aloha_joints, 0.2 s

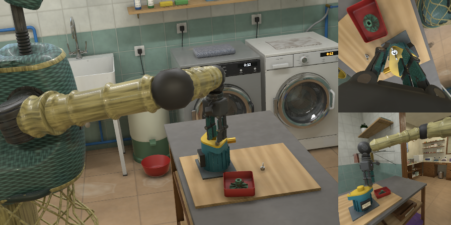R joints 104 20 73 102 101 75 -153, 682 84 186, 0 0 -100, -79 61 0, 32. Torso joints 734. Camera 630 -1586 934, -7 93 -36, 100 4 -9
[1.813, 0.349, 1.272, 1.784, 1.758, 1.317, -2.676, 0.29, 0.734]

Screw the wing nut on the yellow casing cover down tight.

[1.793, 0.352, 1.275, 1.789, 1.730, 1.311, -2.911, 0.29, 0.734]
